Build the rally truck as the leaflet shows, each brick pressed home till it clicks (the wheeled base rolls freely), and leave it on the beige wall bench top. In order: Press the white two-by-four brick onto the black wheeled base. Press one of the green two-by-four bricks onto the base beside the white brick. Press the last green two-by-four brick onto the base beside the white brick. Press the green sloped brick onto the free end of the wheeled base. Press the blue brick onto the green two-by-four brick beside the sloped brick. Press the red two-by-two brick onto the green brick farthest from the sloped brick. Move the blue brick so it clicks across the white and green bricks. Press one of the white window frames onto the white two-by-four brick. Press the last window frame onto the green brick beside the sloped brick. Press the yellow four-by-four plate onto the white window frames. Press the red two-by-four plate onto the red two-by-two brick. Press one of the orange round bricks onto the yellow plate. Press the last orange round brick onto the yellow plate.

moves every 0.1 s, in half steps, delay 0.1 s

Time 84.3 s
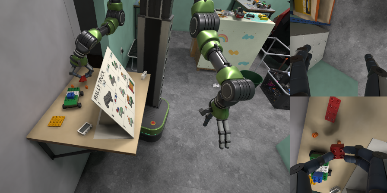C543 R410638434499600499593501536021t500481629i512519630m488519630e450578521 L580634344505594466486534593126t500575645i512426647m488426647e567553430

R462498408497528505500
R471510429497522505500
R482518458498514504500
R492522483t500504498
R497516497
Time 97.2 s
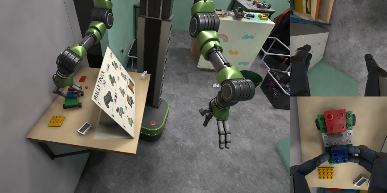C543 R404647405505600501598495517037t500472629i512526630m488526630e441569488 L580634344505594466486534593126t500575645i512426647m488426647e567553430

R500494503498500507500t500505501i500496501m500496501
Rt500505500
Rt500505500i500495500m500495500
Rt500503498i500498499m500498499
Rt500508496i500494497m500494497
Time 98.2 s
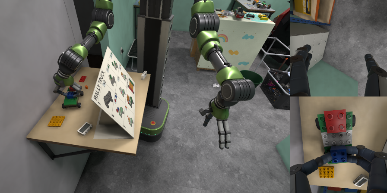C543 R404646405502600500599498517025t500479627i512522629m488521629e442569489 L580634344505594466486534593126t500575645i512426647m488426647e567553430

hold
R500502503
R500504503
R500506503
R501508504502500499500
R502508506502500496500
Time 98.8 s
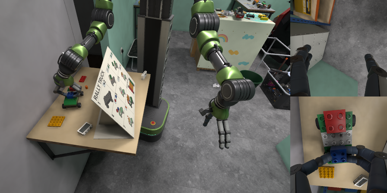C543 R404647405502600500599498517025t500479627i512521629m488521629e442569489 L580634344505594466486534593126t500575645i512426647m488426647e567553430

R502506506502500493500
R502506506502500493500
R502506506502500493500
R502506506501500492500
R501504507502500490500
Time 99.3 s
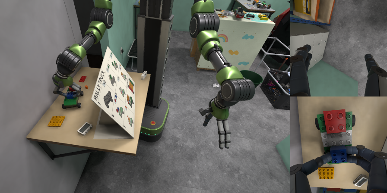C543 R404647405506600501598494517025t500479626i512521629m488521629e441568488 L580634344505594466486534593126t500575645i512426647m488426647e567553430

R501504507502500490500
R501504504502500490500t500514494m500486494
R501504504502500490500
R501502504502500490500
R501502504502500490500
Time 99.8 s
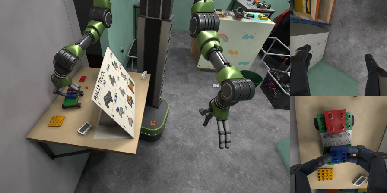C543 R404647405512599502598487516025t500480626i512522630m488522630e439567486 L580634344505594466486534593126t500575645i512426647m488426647e567553430

R501502504502500490500
Rt500513495i500485492
hold
R502502506500500497500
hold
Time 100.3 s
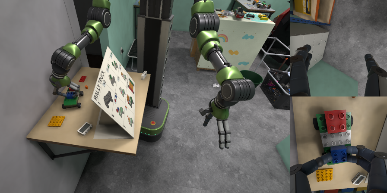C543 R404647405516599503597484516025t500480626i512522630m488522630e438567486 L580634344505594466486534593126t500575645i512426647m488426647e567553430

Rt500512496m500485492
hold
R501504504500500497500
R499506506501500494500
R499506506502500490500
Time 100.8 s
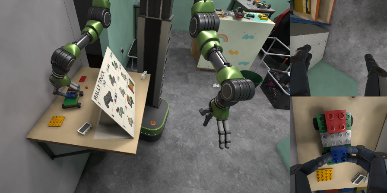C543 R404647405517599503597483516025t500480626i512522630m488522630e438567486 L580634344505594466486534593126t500575645i512426647m488426647e567553430

R499506506502500490500
R499504506503500487500
R501504504503500487500
R499504506503500487500t500511497i500484491
R499504506504500486500
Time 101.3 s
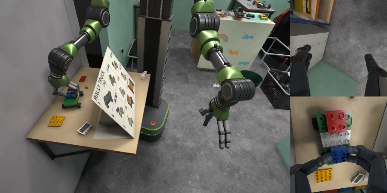C543 R404646405523597504596477516025t500480626i512522630m488522630e436565484 L580634344505594466486534593126t500575645i512426647m488426647e567553430

R501504507503500485500
R499504506503500485500
hold
R499506506502500493500
R501506507t500510498m500484491
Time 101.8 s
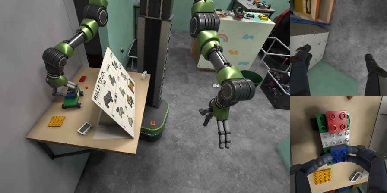C543 R404646405531595505594469516025t500480626i512522630m488522630e434564482 L580634344505594466486534593126t500575645i512426647m488426647e567553430

hold
hold
R501504504t500509499i500486492m500486492
R498502501500500500500t500506501i500487493m500488493
R498500501t500505501i500488493m500489493
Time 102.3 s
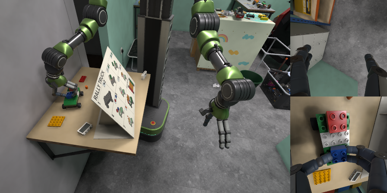C543 R404646404531595505594468516025t500480626i512522630m488522630e434564482 L580634344505594466486534593126t500575645i512426647m488426647e567553430

R498500504t500504501i500489494m500489494
R499498506m500490495
R501498507i500491495m500492496
R502496506i500492496
R502494506
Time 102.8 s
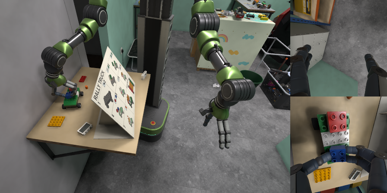C543 R403645404531595505594469516026t500477630i512521629m488520629e434564482 L580634344505594466486534593126t500575645i512426647m488426647e567553430

R501494504i500493497m500494497
R501494504t500507497i500494497
hold
R500496503
Ri500494498m500495498
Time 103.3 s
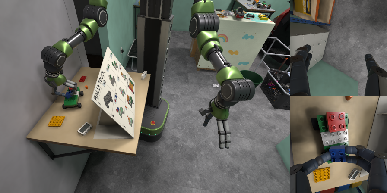C543 R404644404531595505594468516027t500476630i512520629m488520629e434564483 L580634344505594466486534593126t500575645i512426647m488426647e567553430

hold
hold
R500494503499500506500
R501490504499500511500
R502490506497500518500
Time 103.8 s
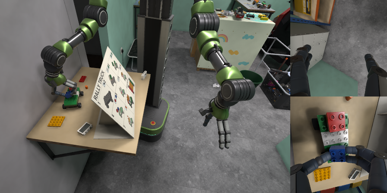C543 R403643404529596505594471516027t500476630i512520629m488520629e435565484 L580634344505594466486534593126t500575645i512426647m488426647e567553430

R502490506495500522500
R503494510496498527500
R501496514495498529500
R502500519494498531500t500508496i500495498
R502502519494500531500
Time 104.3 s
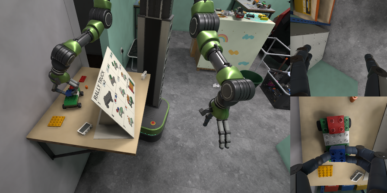C543 R403642406512599502598488518027t500476630i512520629m488520629e439568488 L580634344505594466486534593126t500575645i512426647m488426647e567553430

R501504517494500528500
R500504513496500524500
R500504510497498518500
R501502504498500514500
R501502504499500508500
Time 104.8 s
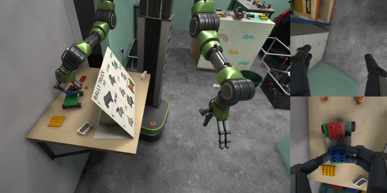C543 R403643408492600499598508518027t500477630i512521629m488521629e445572495 L580634344505594466486534593126t500575645i512426647m488426647e567553430

hold
hold
Rt500508496m500495499
hold
hold
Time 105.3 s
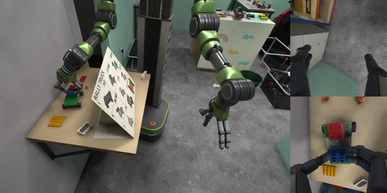C543 R403643409490600499598510518027t500477630i512521629m488521629e445572496 L580634344505594466486534593126t500575645i512426647m488426647e567553430

R498504501500500497500
R497508503
R497510503500500497500
R500508503
R500506503
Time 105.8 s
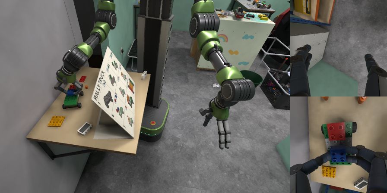C543 R403645409492600499598508518027t500477629i512521629m488521630e445572495 L580634344505594466486534593126t500575645i512426647m488426647e567553430

R500506503
R500506503
R500508503
R500506503502500499500
R500504503
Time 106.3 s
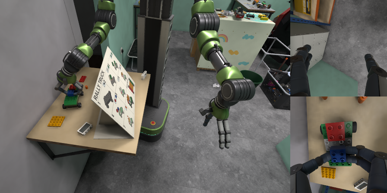C543 R403646409492600499598508518027t500477629i512521629m488521629e444572494 L580634344505594466486534593126t500575645i512426647m488426647e567553430

hold
hold
hold
hold
Rt500508496i500495499
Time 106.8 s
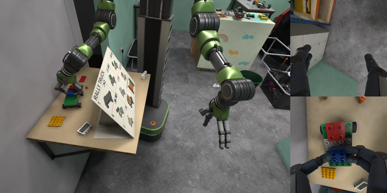C543 R403646409492600500598508518027t500477629i512521629m488521629e444572494 L580634344505594466486534593126t500575645i512426647m488426647e567553430

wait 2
R500500503t500504498i500497500m500497500
R500498503t500501500i500499500m500499500
Rt500499500i500501500m500501500
R498496501t500497500i500503500m500503500
R498494504499500498500t500497500i500503500m500503500
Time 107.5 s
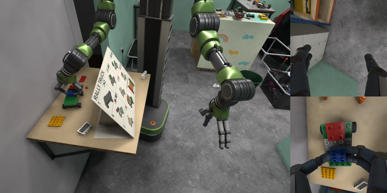C543 R403646409492600500598507518029t500476629i512522630m488522630e444572494 L580634344505594466486534593126t500575645i512426647m488426647e567553430

R500488503497500497500
R500486503t500498500m500502500
R500486503499502496500i500502500m500502500
hold
R498494504i500502501m500501501
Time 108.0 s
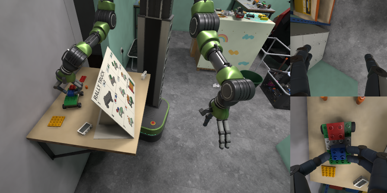C543 R403643409495600499598505517036t500472629i512526630m488526630e444572495 L580634344505594466486534593126t500575645i512426647m488426647e567553430

hold
R500498503
hold
Rt500505500i500495500m500495500
hold
Ri500495500m500495500
Rt500505500i500495500m500495500
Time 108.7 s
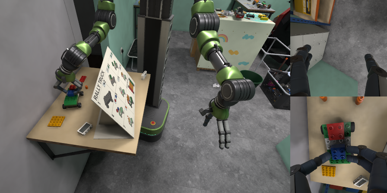C543 R403643409495600499598505517031t500476629i512524631m488523631e444572495 L580634344505594466486534593126t500575645i512426647m488426647e567553430

Rt500505500i500495500m500495500
Rt500502500i500499500m500500499
Rt500501499i500499499m500498499
Rt500502498i500498498m500497498
R498504504
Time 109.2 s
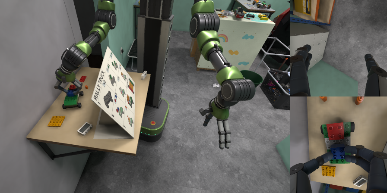C543 R403643409495600499598505517025t500479629i512521631m488521631e444572495 L580634344505594466486534593126t500575645i512426647m488426647e567553430

R499510506t500503499i500497499
R499516506
R501518507502500499500
R501520507
R501522507i500498500m500498500
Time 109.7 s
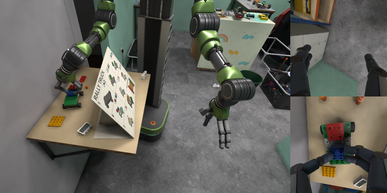C543 R403644409495600499598505517022t500480628i512519629m488519629e444572495 L580634344505594466486534593126t500575645i512426647m488426647e567553430

R502522509
R502522509
hold
hold
hold
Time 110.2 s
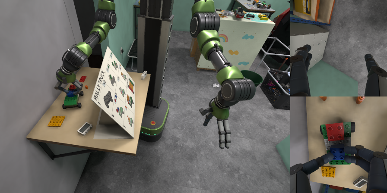C543 R404644409494600498598506517022t500481627i512519629m488519629e444572495 L580634345505594466486534593126t500575645i512426647m488426647e567553430

hold
hold
hold
hold
R499508506t500501501i500499500m500498500
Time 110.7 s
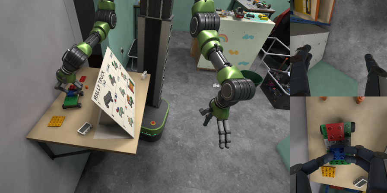C543 R404644409494600498598506517022t500481627i512519630m488519629e444572495 L580634344505594466486534593126t500575645i512426647m488426647e567553430

R498498504t500501500m500499500
R498496504500500497500t500499500i500501500m500501500
R498494504
R499482506t500498500i500502500m500502500
R503466510500498500500t500497500i500503500m500503500
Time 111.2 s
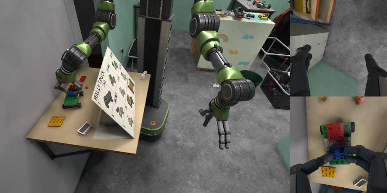C543 R403643409495600499598505517024t500479627i512521630m488520629e444572496 L580634344505594466486534593126t500575645i512426647m488426647e567553430

R513454528499494498500t500488504i500512502m500512502
R525446550499488498500t500480516i500520514m500519514
R540446575497482497500t500483517i500516515m500516515
R556448598497476497500i500510511
R569454617496472495500t500493505i500505505m500506505
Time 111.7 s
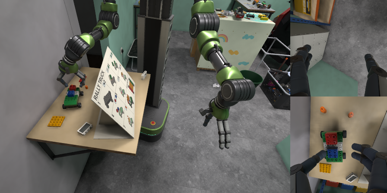C543 R410633420497600497596504527064t500459643i512540644m488540644e449577511 L580634344505594466486534593126t500575645i512426647m488426647e567553430

R579462629496470495500
R585472631499468496500t500497501m500503502
R593480631499468496500i500501501
R599490626501468494500
R604500622501468494500
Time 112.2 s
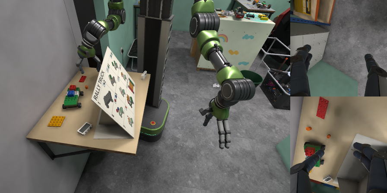C543 R429626447500600495588502548072t500455645i512544647m488544647e455578545 L580634344505594466486534593126t500575645i512426647m488426647e567553430

R611510616502468496500
R616518609502468499500
R625524597502468499500
R629530586502466499500
R637536572503466497500
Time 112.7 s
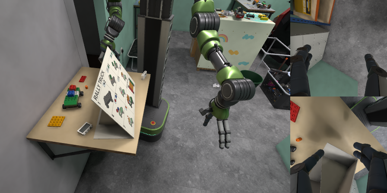C543 R455630470502600496573501568072t500455645i512544647m488544647e442571567 L580634344505594466486534593126t500575645i512426647m488426647e567553430

R645538555504464499500
R651540535503462500500
R653538515503460500500
R646538500503462500500
R636536490503466503500
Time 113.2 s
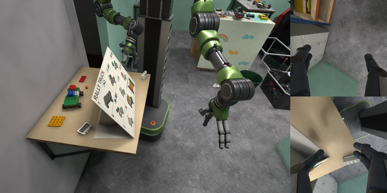C543 R486638477501600499551501586072t500455645i512544647m488544647e430574550 L580634344505594466486534593126t500575645i512426647m488426647e567553430

R612534486501472502500
R587534484501478502500
R552532489502486499500
R528528493502492499500
R509518498
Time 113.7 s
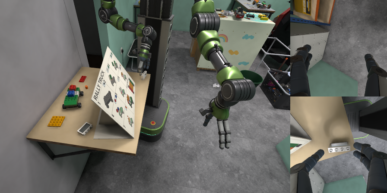C543 R503645474500600500538500593072t500455645i512544647m488544647e440577539 L580634344505594466486534593126t500575645i512426647m488426647e567553430

hold
R500502503
hold
hold
R498508501
R498518501
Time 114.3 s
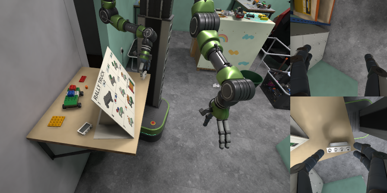C543 R504647474500600500537500593072t500455645i512544647m488544647e440578538 L580634344505594466486534593126t500575645i512426647m488426647e567553430

R500528500
R500532500497500500500
R498532501
R500530503
R500524503
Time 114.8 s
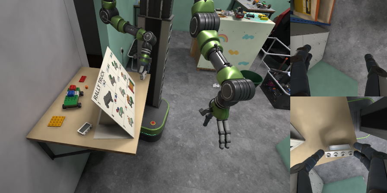C543 R504653473500600499537501593072t500455645i512544647m488544647e441578538 L580634344505594466486534593126t500575645i512426647m488426647e567553430

R500520503
hold
hold
hold
Rt500503496i500496495m500496495
Rt500505493i500495493m500495493
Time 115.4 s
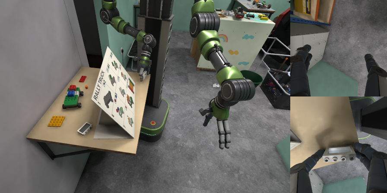C543 R504656473500600499537501593071t500455645i512544647m488544647e442578537 L580634344505594466486534593126t500575645i512426647m488426647e567553430

Ri500496493m500496493
Rt500504493i500496493m500496493
Rt500505493i500496493m500496493
Rt500500501i500500499m500495494
Rt500503502i500499502m500499502
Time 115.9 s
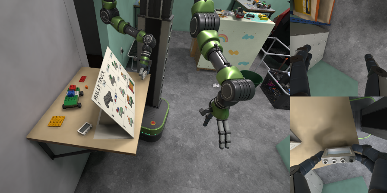C543 R504656473500600499537501593059t500461635i512537636m488537636e442578537 L580634344505594466486534593126t500575645i512426647m488426647e567553430

Rt500505502i500497503
Ri500497501
Rt500505498i500496499m500496500
Ri500495498
hold
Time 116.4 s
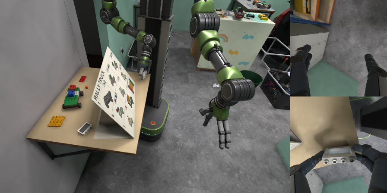C543 R504656473500600499537501593059t500462637i512538639m488537638e442578537 L580634344505594466486534593126t500575645i512426647m488426647e567553430

hold
R498496501
R498492501
R495484504
R491474508500502500500
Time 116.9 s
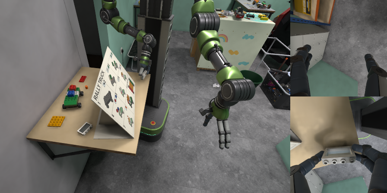C543 R504655473500600499537501593059t500461637i512537638m488537638e441578537 L580634344505594466486534593126t500575645i512426647m488426647e567553430

R471470515500508500500
R446468523500514500500
R413470526502520499500
R389472525500526497500
R368472514497532497500
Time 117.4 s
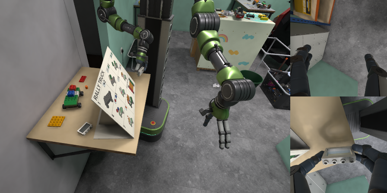C543 R494649477501600500545500589059t500461637i512537638m488537638e433575546 L580634344505594466486534593126t500575645i512426647m488426647e567553430

R356470500497534497500
R353466483496534498500
R353464467495534497500
R357464451493534498500
R360464438493534498500
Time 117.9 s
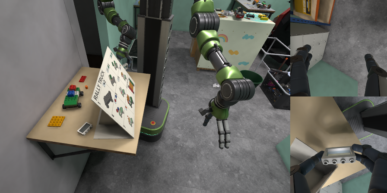C543 R463642474504600497566499575059t500461637i512537638m488537638e438570566 L580634344505594466486534593126t500575645i512426647m488426647e567553430

R364466427494532499500
R367466417496532501500
R370468409497532503500
R374470401500532503500
R382474395504534505500
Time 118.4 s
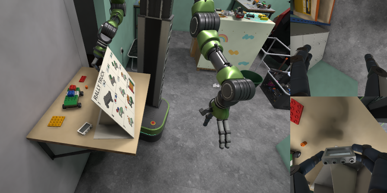C543 R435635457504600494582500557059t500461637i512537638m488537638e456576554 L580634344505594466486534593126t500575645i512426647m488426647e567553430

R388478387506534508500
R399482378511536507500
R407488375513536507500
R419494378516534507500
R432500388516530507500
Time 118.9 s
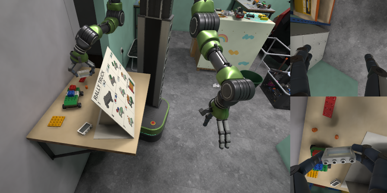C543 R412632431500600500594500533059t500461637i512538638m488537638e450578517 L580634344505594466486534593126t500575645i512426647m488426647e567553430

R447510406515524506500
R462518428513520503500
R479524458
R491524482504506502500
R497518497
